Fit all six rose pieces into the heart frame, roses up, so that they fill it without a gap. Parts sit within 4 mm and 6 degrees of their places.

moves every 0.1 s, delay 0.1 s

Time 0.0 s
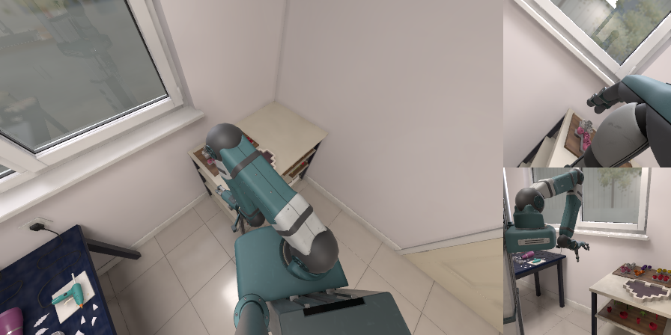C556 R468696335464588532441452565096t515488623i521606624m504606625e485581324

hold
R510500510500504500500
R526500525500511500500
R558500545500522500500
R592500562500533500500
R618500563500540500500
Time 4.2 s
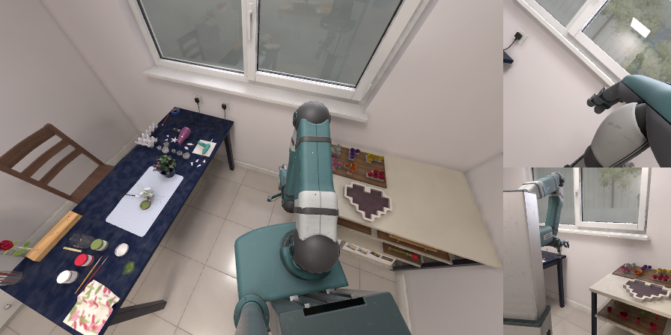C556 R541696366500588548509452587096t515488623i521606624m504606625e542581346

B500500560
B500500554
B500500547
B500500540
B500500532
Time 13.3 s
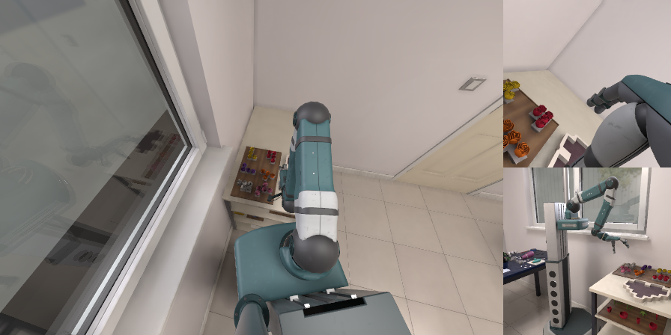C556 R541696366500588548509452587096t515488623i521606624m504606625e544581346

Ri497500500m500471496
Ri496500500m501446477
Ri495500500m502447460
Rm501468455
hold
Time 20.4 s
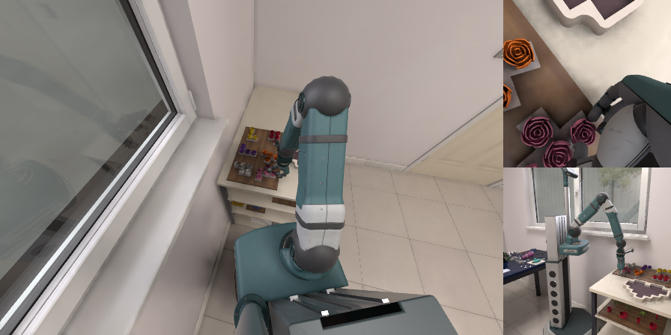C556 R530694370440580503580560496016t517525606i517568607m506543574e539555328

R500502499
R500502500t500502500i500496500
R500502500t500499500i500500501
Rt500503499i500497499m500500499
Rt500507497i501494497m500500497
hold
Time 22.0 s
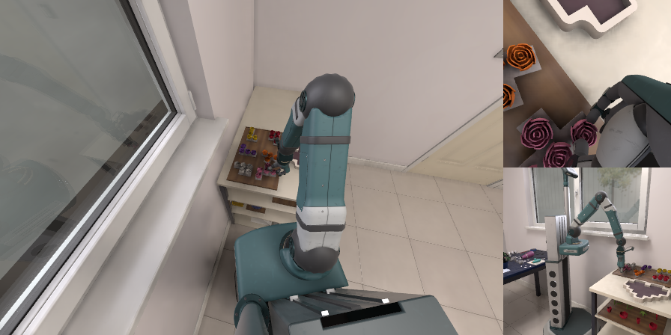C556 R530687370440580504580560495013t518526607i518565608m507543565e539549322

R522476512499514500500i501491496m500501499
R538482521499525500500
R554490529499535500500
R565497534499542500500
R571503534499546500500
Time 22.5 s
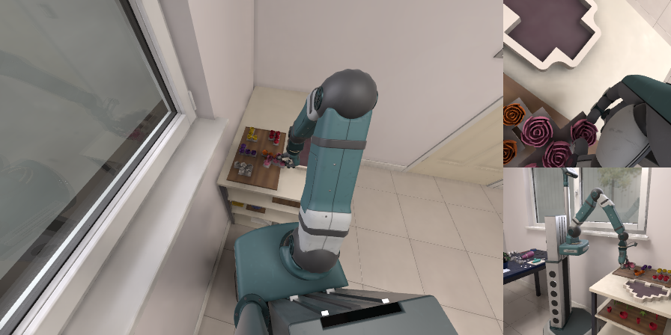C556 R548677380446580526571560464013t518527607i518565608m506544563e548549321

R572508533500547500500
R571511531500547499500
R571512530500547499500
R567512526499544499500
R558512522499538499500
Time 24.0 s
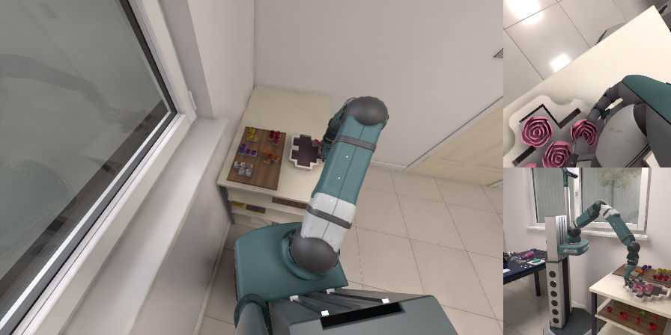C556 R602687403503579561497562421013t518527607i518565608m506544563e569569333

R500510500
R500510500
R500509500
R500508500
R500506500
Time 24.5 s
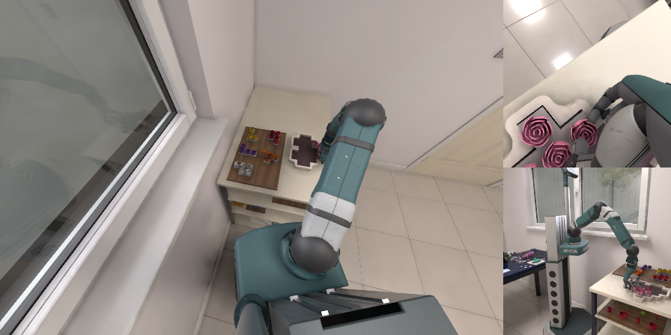C556 R602691402503579562497562421013t518527607i518565608m506544563e570571335

R500504500
R500504500
R500504501
hold
hold
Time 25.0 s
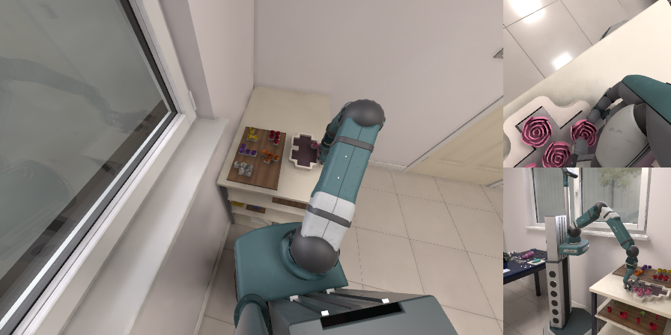C555 R602692402503579562497562421013t518526607i518565607m506544563e570572335

R500500500500500500500
hold
hold
hold
R500500500
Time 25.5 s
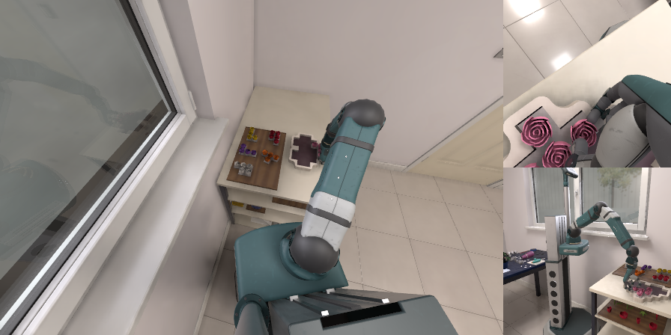C556 R602692402503579561497562421013t518527607i518565608m506544563e570572335

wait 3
Rt500506497i501494498
R500502501t500502499i500498499
R500503501501500500500t500499500i500501500
Rt500496501i500504500
Rt499494500i499507500m500500501
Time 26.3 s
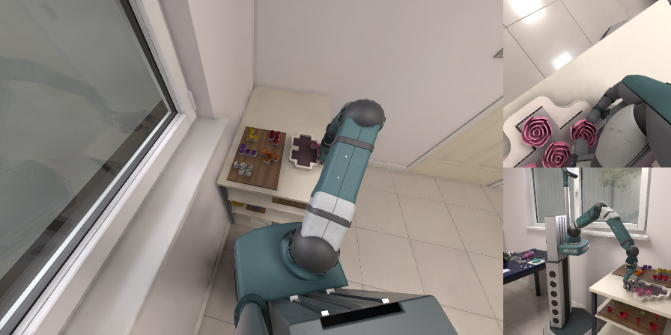C556 R602692402503579562497562422014t518525607i518565607m506544563e570572335

Rt499494500i499510501m500499505
Rt499497499i499510501m500500506
Ri498509502m500500506
Rm500500506
R500502501i498507502
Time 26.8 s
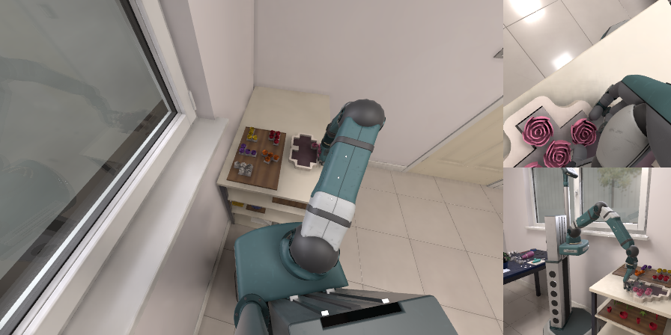C556 R602692402503579562497562421023t517520607i517572606m506544571e570572335

Rm500500503
R500500500i499506503
R499497499m500500501
R499490499
R499482500i499502502
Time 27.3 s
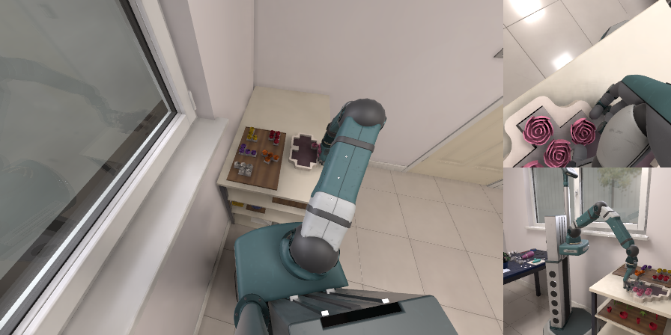C556 R601690402503579562497562421026t517520607i516578609m506543574e570570334

R498472502500499500500i500498500
R493469505500496500500i501495499
R480475514500489500500i501496498
R465484524500482500500
R451493533499476500500i500499499
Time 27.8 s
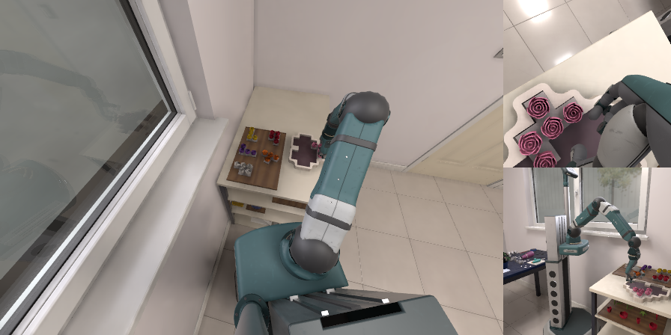C556 R593678407495579562508562422024t517520607i517574608m506543574e564564332

R443498539499471500500
R440502540499469500500
R439504539500469500500
R439505538500469500500
R440506536500470500500
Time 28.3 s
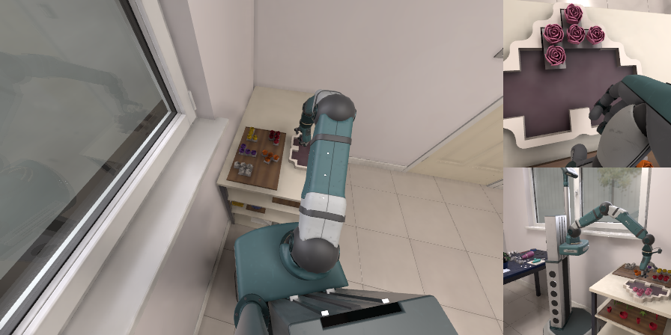C556 R562678427465580549547561436023t517520607i516574607m506543574e552574342

R445506533500472500500
R453506528500475500500
R468504519500483500500
R482503511500491500500
hold
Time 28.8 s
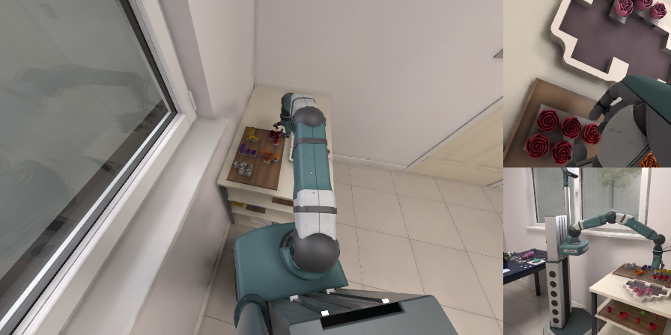C556 R541681438450580532567560456023t517520607i516574607m506543574e543587349

R499500501501499500500
hold
hold
R501506500
R502513500500501500500
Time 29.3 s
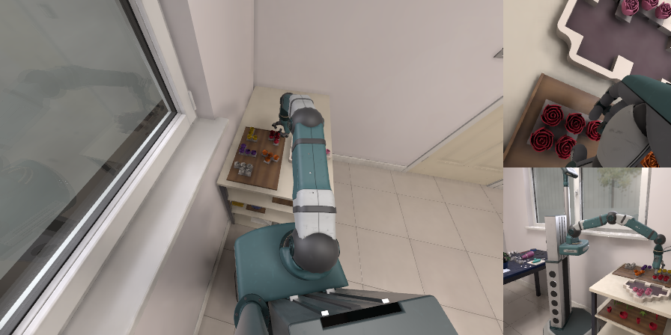C556 R541682439449580533567560457023t517520607i516574607m506543574e543588349

R502518500
R502519500
R501518500
R500516500
R500513500
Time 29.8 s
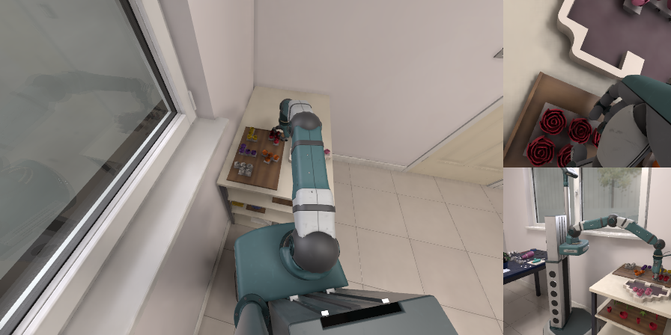C556 R542691439450580533567560456023t517520607i516574607m506543574e543593351

R500509500t500504500i501495500
R500506500
R499504500t500505500i500495500
R499503500i500495500
Ri500495501
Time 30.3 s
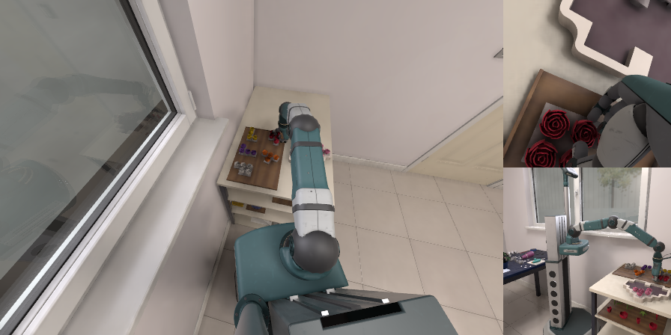C556 R541694439450580533567560456015t517525607i517568608m506543574e543596351

R500501500t500502499i500495500
R500501500t500500499i500499500
Rt500502499i500497498m500500499
R500501500m500500497
Rt501504499i501496499
Rm500500497
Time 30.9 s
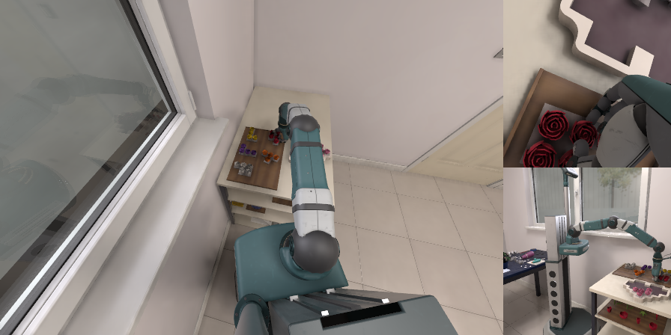C556 R541694439450580533567560456013t517526607i517565608m507544572e543596351

Rt500504498i501495498m500500497
Rt500504498i501494498m500500497
R500501500t500505498i501494497m500500497
R500497500
R500491500t500506498i501492497m500501498
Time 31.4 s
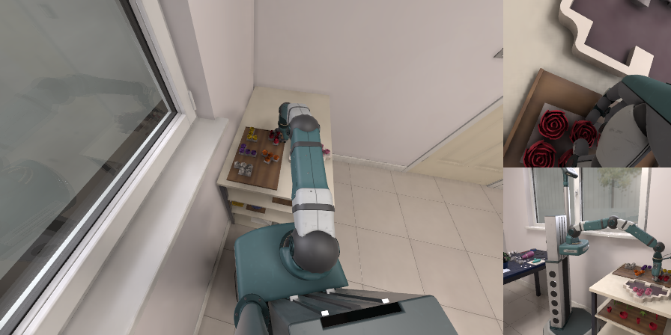C556 R541694439450580533567560456013t517527607i518565608m507544567e543595351

R500482500
R500476500t500507496i501491496m500501498
R501473499500499500500
R504472497500495500500t501509495i502490495m500500498
R512475489500485500500
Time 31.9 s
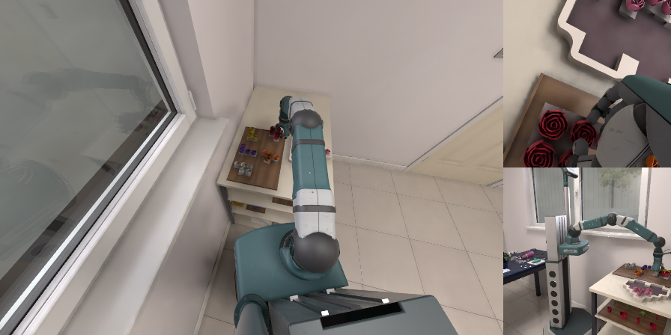C556 R542682438449580532568560458013t517526607i517565608m507545565e543588349

R520481480500475500500
R529490471499464500500
R536496465499457500500m500500499
R540501461499454500500
R541502460500453500500
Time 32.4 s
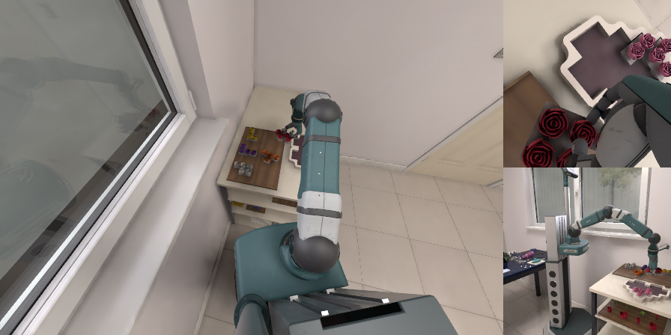C556 R556677422440580496580560505013t518526607i517565608m507545563e552575342

R543504459500453500500
R545505459500453500500
R543505462500456500500
R538505467500462500500
R527504477499473500500
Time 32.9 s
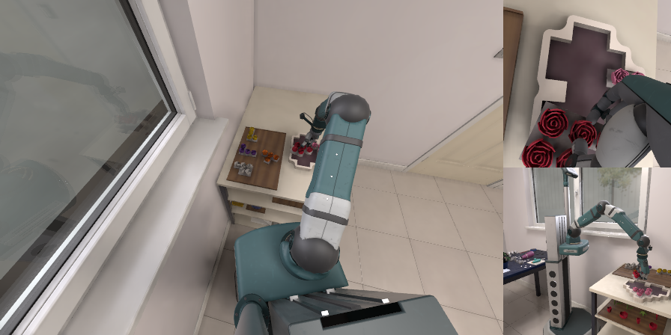C556 R578680401460580455553560560013t518526607i517565608m507545563e563569336

R516503487499484500500
R507501495
R502500498500498500500t499509495
R500500500
hold
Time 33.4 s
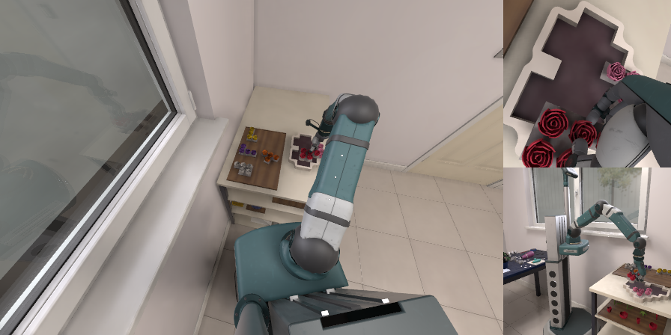C556 R583681397467580450544560567013t518527607i517565608m507545563e565569335

hold
hold
R500502499499500500500
R500506499499499500500
R500510499499499500500
R500513500
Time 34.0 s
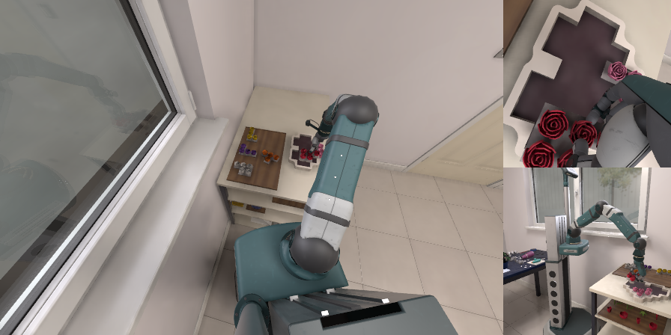C556 R583682397467579449543561567013t517527607i517565608m507545563e566571336

R500514500
R500514500
R500513500500500500500
R500511500
R500509500
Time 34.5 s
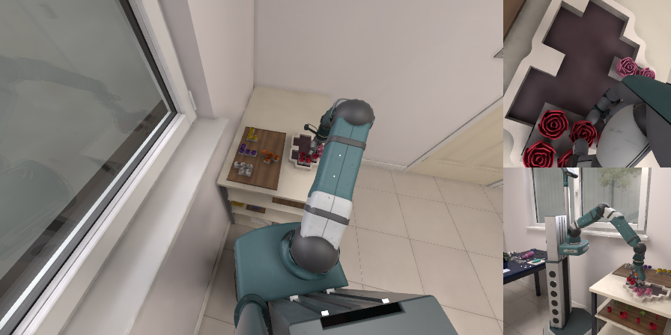C556 R583689397467579448543561566013t517527607i517565608m507545563e566575338

R500507500
R500505500
R500505500
hold
R500502500
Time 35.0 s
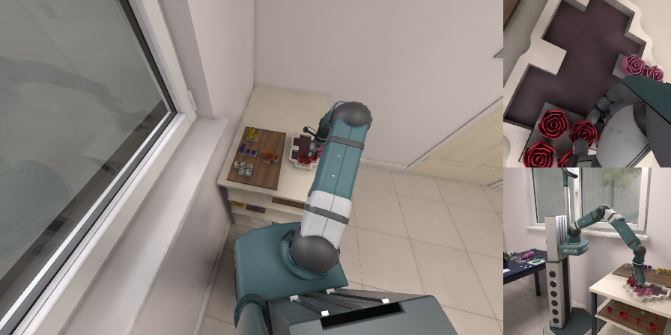C556 R583692397467579448543561566013t517527607i517565608m507545563e567576339

hold
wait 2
Rt500504498i501495498
Rt500499500i500499500
Rt500498500i500502500
Rt499495500i499505500
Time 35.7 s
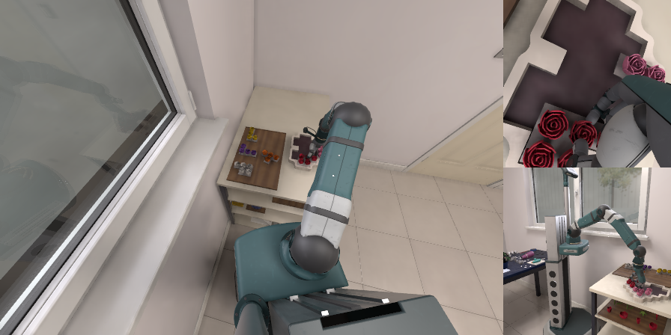C556 R583693397467579448543561566013t517526607i518565608m507545563e567577339

Rt499494501i499509500m500499503
Rt499496499m500500506
Rt500498499i500504499m500499507
Rm500500506
Rm500500505
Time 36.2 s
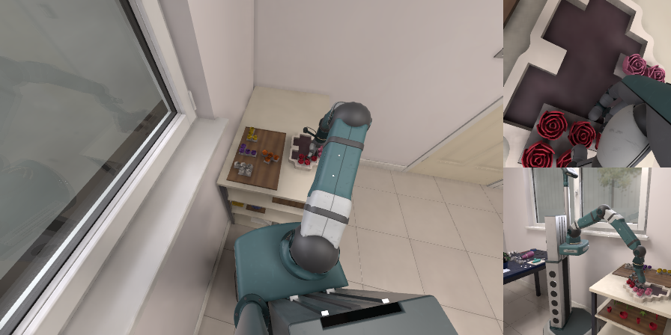C556 R583693397467579448543561566023t516520607i517574608m507544570e567577339

R500499500
R500497500
R500496500m500500501
R500492500
R500486500
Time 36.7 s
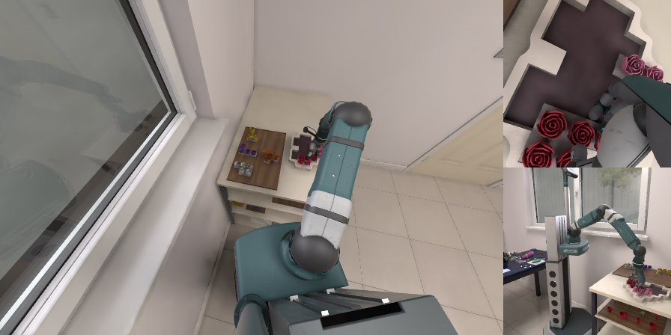C556 R583692397467579448543561566023t517520606i517574607m507544574e567575339

R499477501
R496469501500499500500
R484470502500497500500
R466478503500495500500
R450489504500492500500
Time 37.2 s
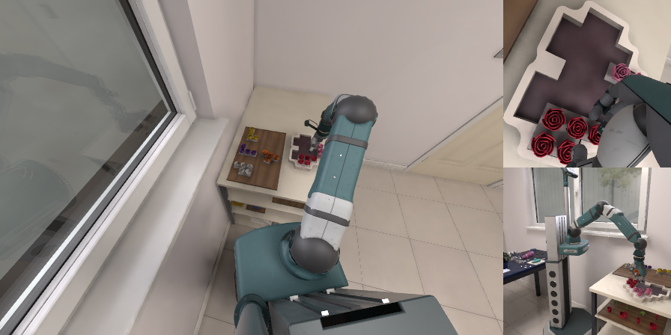C556 R579679397468579448541561568023t517520606i517574607m507544574e561567335

R440498506500490500500
R436503507500490500500
R434505507500490500500
R436506506500490500500
R438506506501490500500
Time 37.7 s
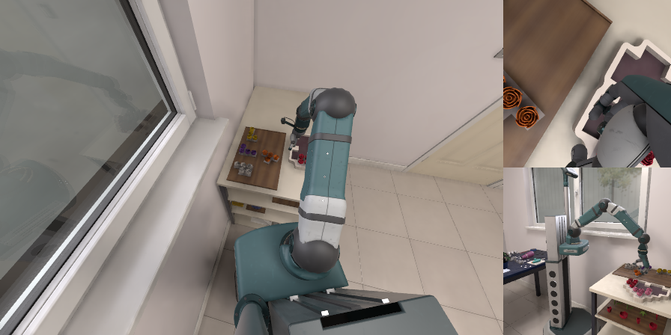C556 R548679400478580443529561574023t517520606i517574607m507544574e545566338

R450505505501492500500
R466503504500495500500
R484502502500498500500
R494501501
hold
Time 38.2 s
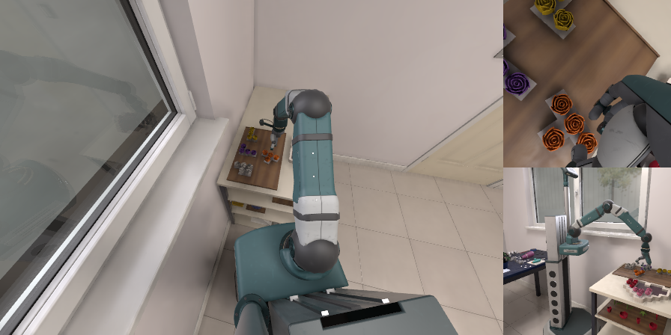C556 R530681402484580442521560577023t517520606i517574607m507544574e537568339

hold
hold
R501506500
R501513500
R500518501
R500519501
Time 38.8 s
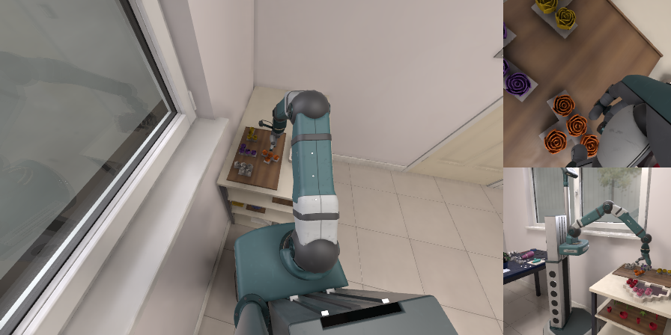C556 R529684402484580442522560577023t517520606i517574607m507544574e537570341

R500518500
R500516499
R500513500
R500510500t500505500i500495500
R500507499
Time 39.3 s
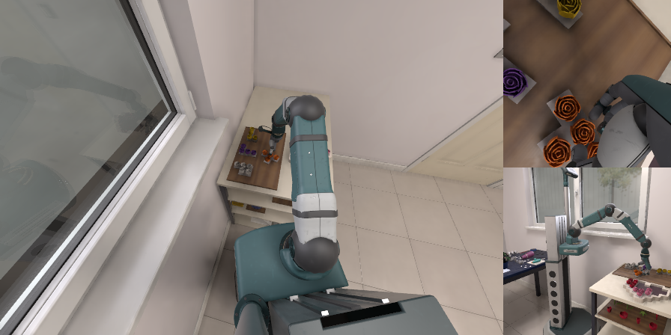C556 R529692403484580442522560577023t517520606i517574607m507544574e537575343

R500504499i500495500
Rt501503500i501495500
R500501500i501495500
R500501500i500495500
R500502500t500499500i500498500
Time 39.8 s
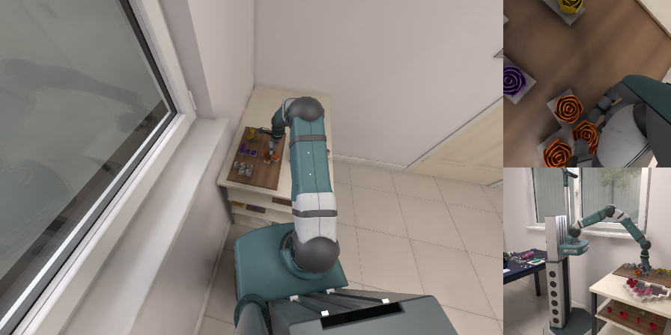C556 R529694402484580442522560577014t517526607i518566608m507544574e537575344

Rt499502499i500498499
Rt500506498i501495498m500500497
Rt500509496i501493496
Rm500500497
Rm500500497
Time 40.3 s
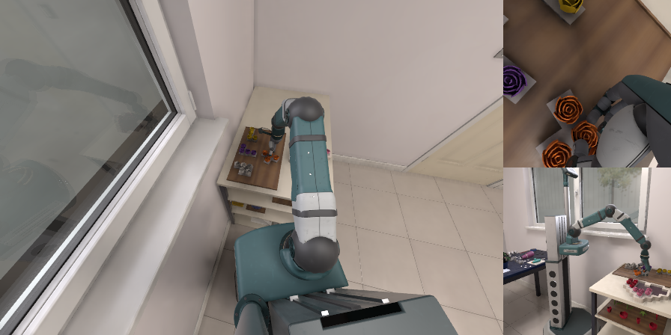C556 R529694403484580442522560577013t517526607i517565608m507544571e537576344

Rm500500497
R500501500t501507497i502491496m500500497
R500497500m500500497
R500491500
R500482500m500500497
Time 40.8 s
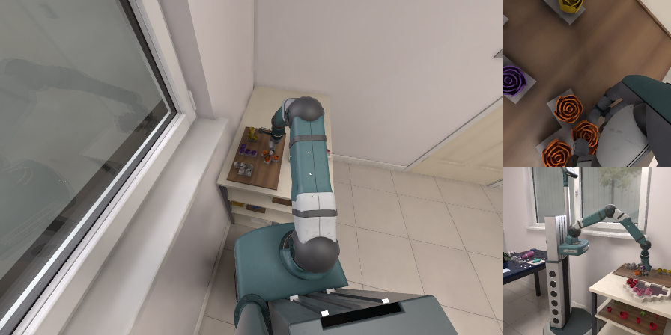C556 R529693402484580442522560577013t518526607i518566608m507544567e537574343

R501476500
R502473500500499500500t499507496m500500497
R504472501500496500500
R513475504500487500500
R524481508500477500500
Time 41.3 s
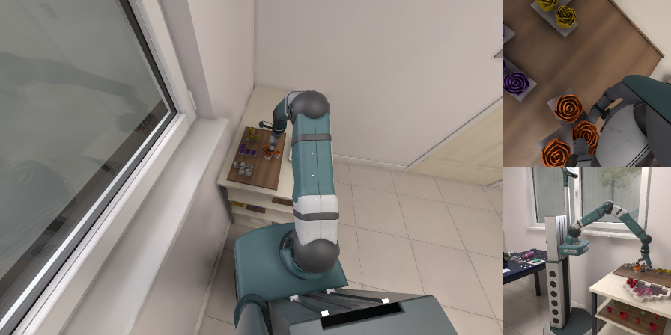C556 R531681403486580442518560578013t518526607i518566608m507544563e538568339

R537489513500466500500
R546496517500458500500t501508498i501492498m500501500
R551500520500452500500i500496500
R551501521500452500500t500499503i499500504m500499511
R535501514500468500500t499500503i499499504
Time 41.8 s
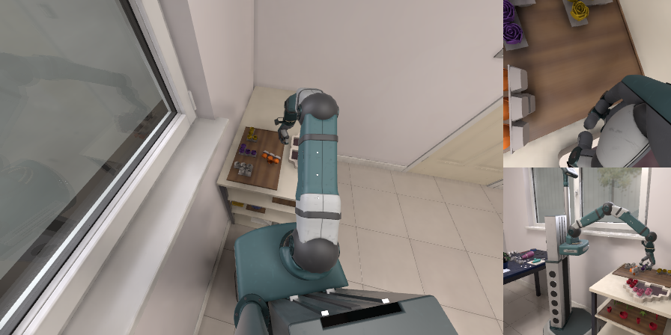C556 R553677411526580446465560572000t518536604i519554604m507545563e547575343

Rt500501502i500498503
Rt500503501i501496501
Rt500504500i500496500
R500500500500500500500t500504500
Rt500504500
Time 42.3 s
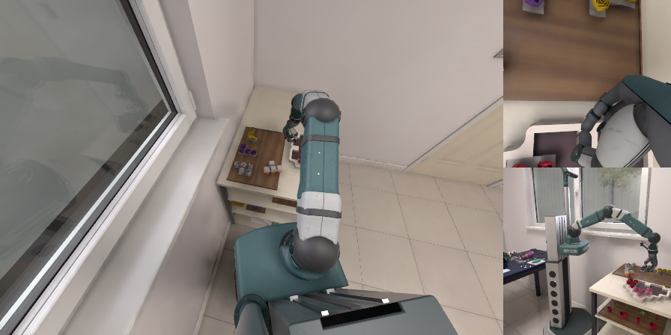C556 R560677413536580452452560565000t518538606i519552608m507543574e548576344

Rt500499500i500504500
R498500499500502500500t499487500i498516499
R496500497500504500500t499482500i498520499
R488500492500511500500i498517499
R478500486500520500500t500491500
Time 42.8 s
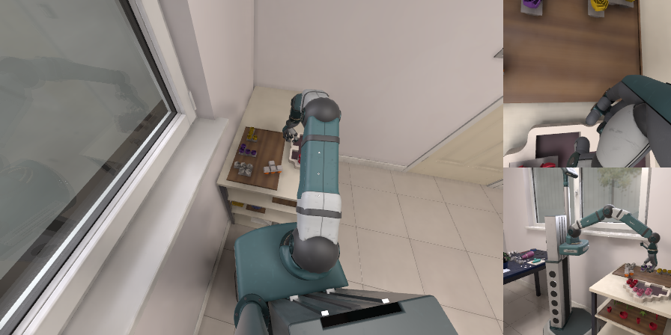C556 R558677412532580450457560568018t517524607i517570608m507543574e548575343

R467499479500530500500
R459500474500538500500
R454500472500543500500
R452500473500546500500
R452500474500547500500
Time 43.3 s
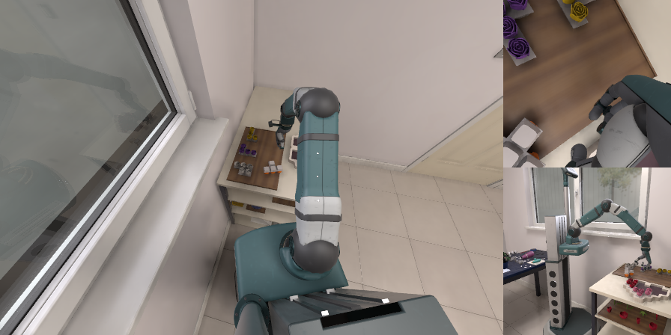C556 R535677399494580441508560580023t517520607i517574607m507543574e540564336

R454500475500547500500
R455501476499547500500
R456503477499547500500
R459504478500547500500
R462505479500545500500
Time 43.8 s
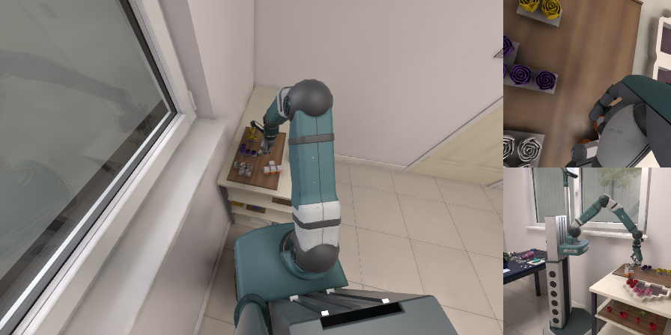C556 R511678388452580464564560549023t517520607i517574607m507543574e530556329

R468505481500540500500
R475506484499533500500
R484504490500523500500
R491503495500513500500
R496501498
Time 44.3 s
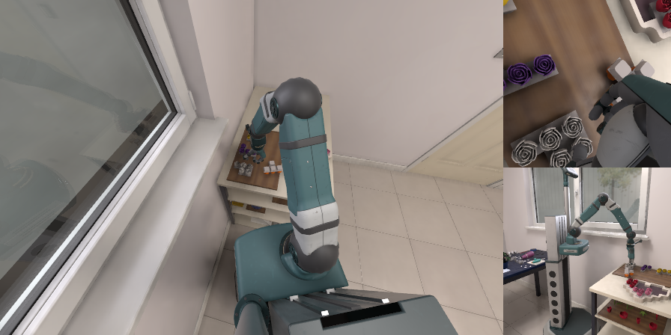C556 R499681382440580491579560512023t517520607i517574607m507543574e524553325

R499501499
R500500500500500500500
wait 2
R500504501
R500511501500501500500
R500516501
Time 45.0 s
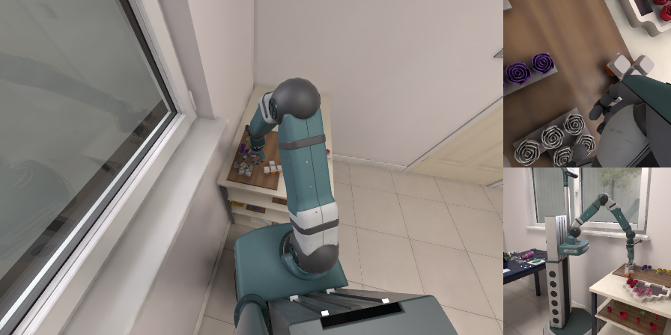C556 R498682382440580492579560510023t517520607i517574607m507543574e523555326

R500519501
R500518501
R501517501
R501514500
R500511499t500503499i500498500
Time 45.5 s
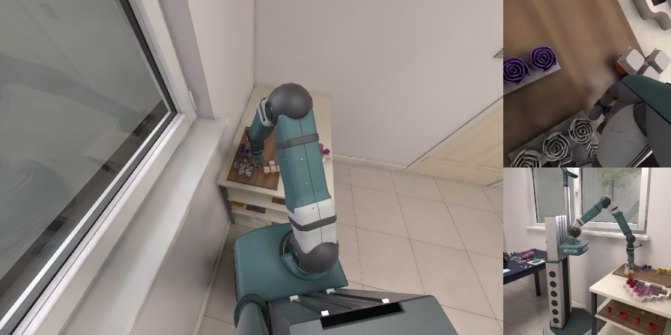C556 R499691382440580493579560510023t517520607i517574607m507543574e521560331

R499507500t500505499i500495500
R499504500t500505500
R500503500i500495500
R500502500i500495500
Rt500501500
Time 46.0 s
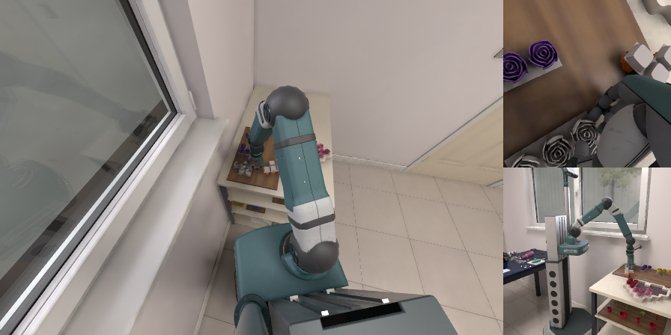C556 R498694382440580493579560510016t517525606i517568607m507543574e521561332

R500501500t500502500i500495501
R500501500t500498500i501495501
Rt500502499i500498499
Rt501506497i501496497m500500498
Rt501511496i501494496m500500497
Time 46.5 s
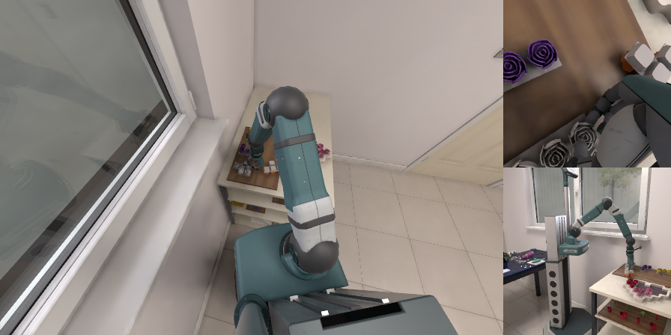C556 R498694382440580493579560510014t517525607i518564608m507543574e521562332

R500501500m500500497
Ri502491496m500500497
Rm500500497
R500498500m500500497
R500493500
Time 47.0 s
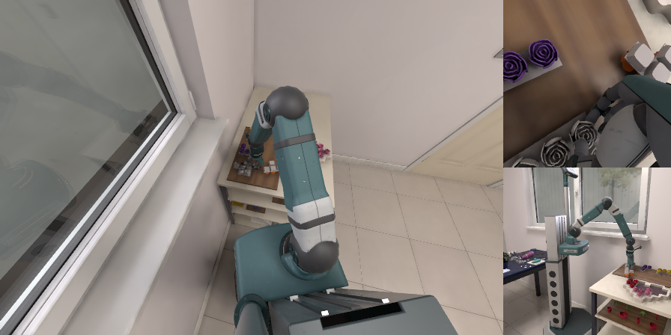C556 R498694382440580493579560510013t517526607i518565608m507543569e521561332

R500485500t500508496i501491495m500500497
R500478500
R502474501500501500500
R504473502499502500500m500501497
R514475508499508500500
